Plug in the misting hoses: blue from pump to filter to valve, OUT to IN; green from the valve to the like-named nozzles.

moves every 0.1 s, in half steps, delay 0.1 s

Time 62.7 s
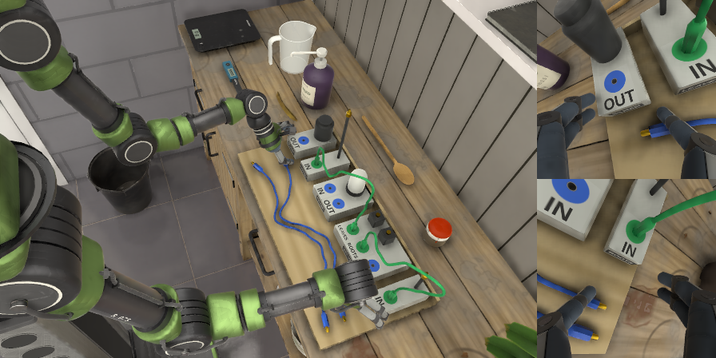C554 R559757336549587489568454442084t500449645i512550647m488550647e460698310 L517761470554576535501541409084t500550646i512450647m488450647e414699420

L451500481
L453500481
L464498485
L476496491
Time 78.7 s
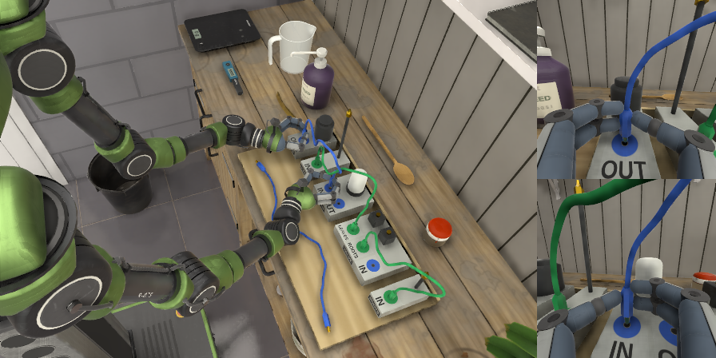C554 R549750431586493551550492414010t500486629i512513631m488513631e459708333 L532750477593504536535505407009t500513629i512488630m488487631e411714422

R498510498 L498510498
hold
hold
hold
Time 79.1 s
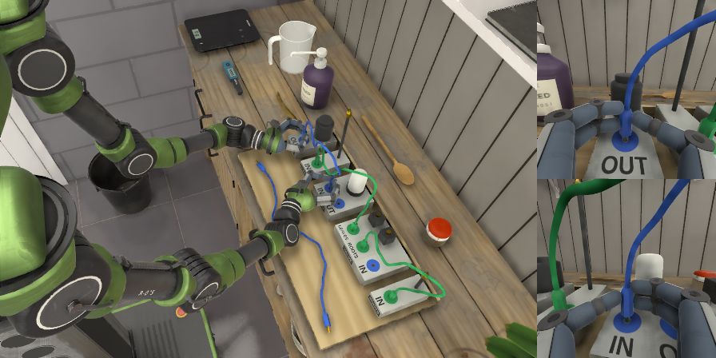C554 R549752431586493551550492414010t500486629i512513631m488513631e460707334 L531752477593504536535505407009t500513629i512488630m488487631e412714423

Rt500504498i500496498m500495498 L500502498
Rt500505498
Ri500495498
hold
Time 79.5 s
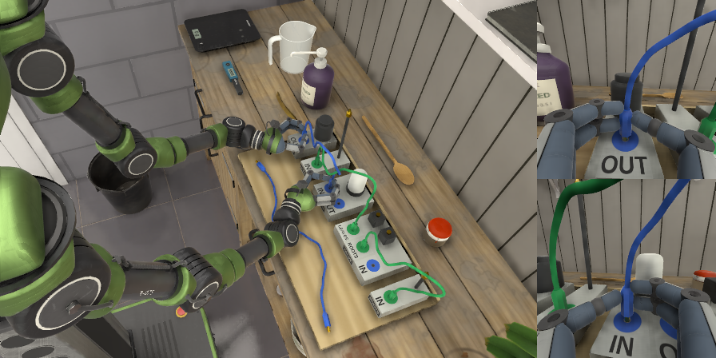C554 R549752431586493551550492414009t500487629i512513631m488513631e461707335 L532752477593504536535505407009t500513629i512488630m488487631e412714423

hold
R498510496t500506496i500494497m500494496 L498508498t500493497i500505498m500506498
R498516496t500511493i500491495m500490495 L498516496t500489493i500508495m500509495
R498524496t500514491i500488494m500488493 L498522496t500486491i500510494m500511494
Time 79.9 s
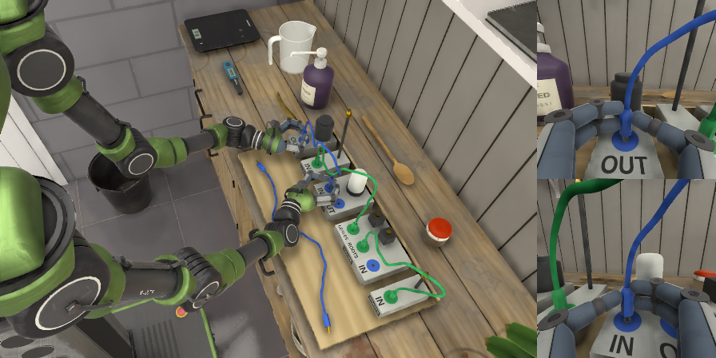C554 R549752431586493551551492414009t500487628i512513631m488513631e461707335 L532752477593504536535505407008t500513629i512488630m488487631e412714423

R498528496 L496526496500500502500i500511494m500512494
R498528496m500488493 L498528498
R498532494 L496532498
R496532494
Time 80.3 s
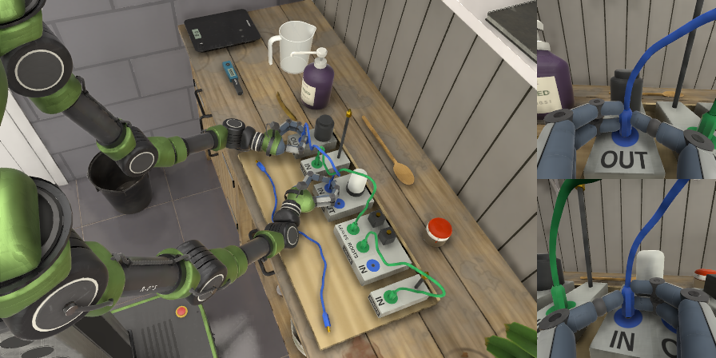C554 R549754431585491551551492414008t500489627i512513631m488513631e464704338 L531754477593504536535506407007t500512628i512488630m488487630e413713424

hold
L498526498
hold
hold
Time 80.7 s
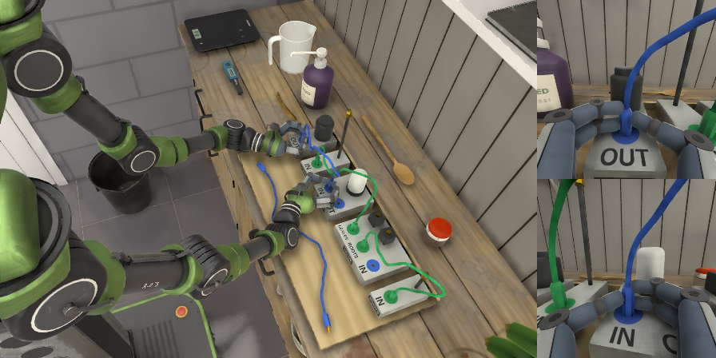C554 R549755431586492551551492414007t500489627i512513631m488514631e466703340 L532755477593504536535506407007t500512628i512488630m488487630e414713425

hold
hold
R498514494 L498512498
R498506494 L498504498
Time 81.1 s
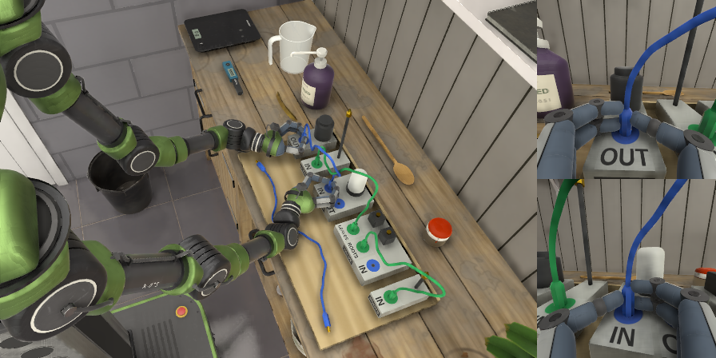C554 R549755431586492551551492414008t500489627i512513631m488514631e466703340 L531755477593504536535506407007t500512628i512488630m488487630e414713425

R498500494 L498500498
R498496494 L498496498
R498496494 L498496498
L498496498
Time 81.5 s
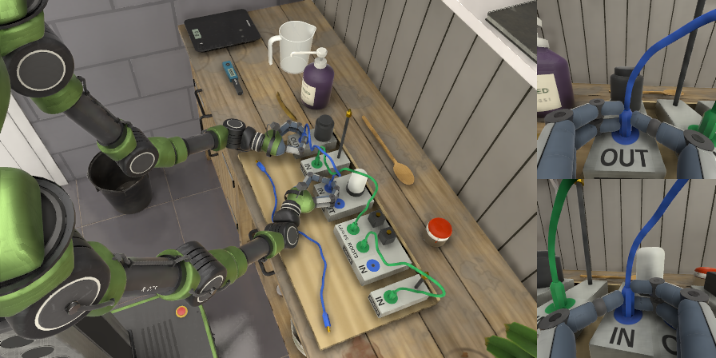C554 R549755431586493551551492414007t500489627i512513631m488513631e463705337 L532755477593505536535506407007t500512628i512489630m488487630e413714424

hold
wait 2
Rt500510494i500490494m500489494 Lt500489493i500509496m500510495
Rt500503498i500496497m500495497 L498498498t500496497i500503498m500504497
R496500494t500495501i500503499m500502499 L496498496t500504500i500496500m500497499
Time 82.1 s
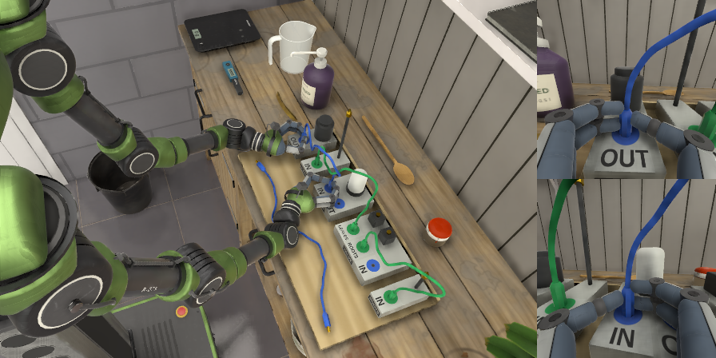C554 R549755431586493551550492414008t500488627i512513631m488513631e462706336 L532755477593505536535506407007t500512628i512489630m488487630e413714423

R492498492t500492502i500506499m500505499 L492498494t500507501i500493500m500495500
R484498488t500492502i500506500m500506499 L482496491t500507502i500493501m500494501
R473494483 L472492487m500496501
R465488477t500498500m500502500 L463488483m500498500
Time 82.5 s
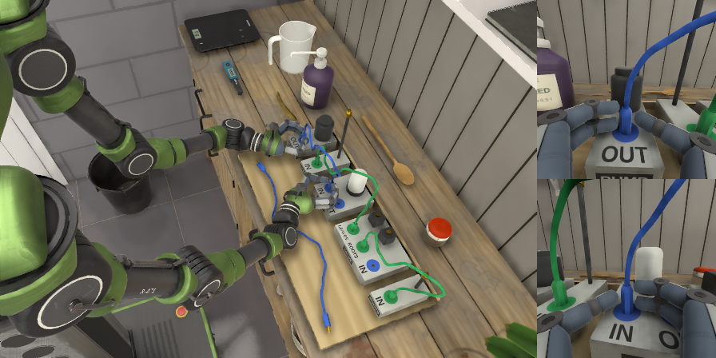C554 R547755430586493551550492414021t500480629i512518630m488519630e460708334 L530754476593505536535506407021t500520630i512482631m488482631e411715422

R461484475 L459484481t500501500
R469484479t500501500 L468486485t500499500
hold
hold
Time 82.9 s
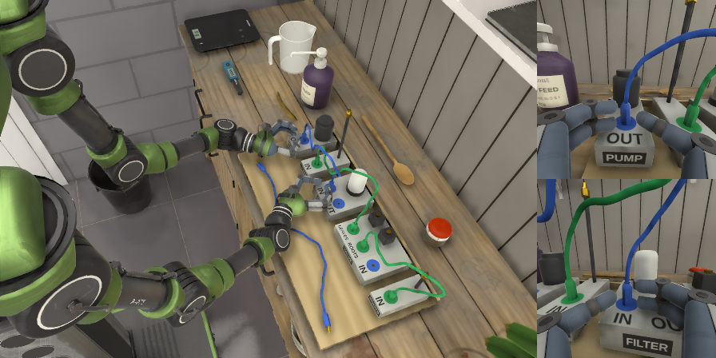C554 R542753427586493551550492414022t500480629i512519631m488519630e453712328 L524752474593505536535506407022t500520630i512481631m488481630e405716418

hold
L498500498
hold
hold
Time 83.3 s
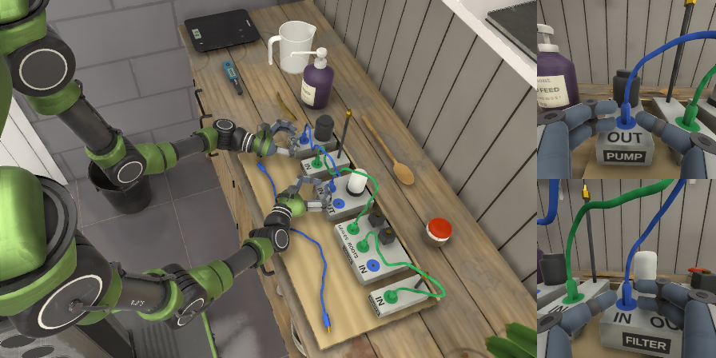C554 R543753427586493551550492414022t500480629i512519631m488519630e453712327 L524752474593505536535506407021t500519630i512481631m488481630e405716418

hold
R498494498 L498494498
R498484498e502484502 L500484498e502484502
R498466498e502466502 L500466498e502466502
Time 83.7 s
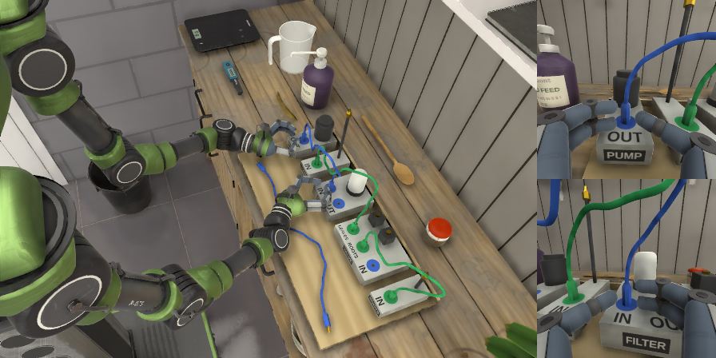C554 R542752427586493551550492414022t500480629i512519631m488519630e453712327 L524752474593505536535506407021t500519630i512481631m488481630e405716418

R498448498e500450500 L500446498e502450502
R498432498e498446496 L498432498e500444500
R498430496e498444496 L498430498e500444500
R498432496e498444498 L498432498e500442500
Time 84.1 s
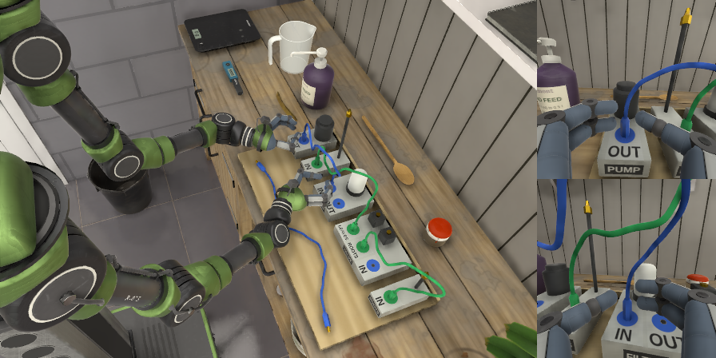C554 R542743427586493551550492414022t500480629i512519631m488519630e452704327 L524743474593505536535506407021t500519630i512481631m488481630e405708417

R498438496e502442500 L498438498e502442502
R500440498e502440502 L498440498e502442502
R500442498e504440504 L498442498e502442502
R498446498e506440506 L498446498e504442504
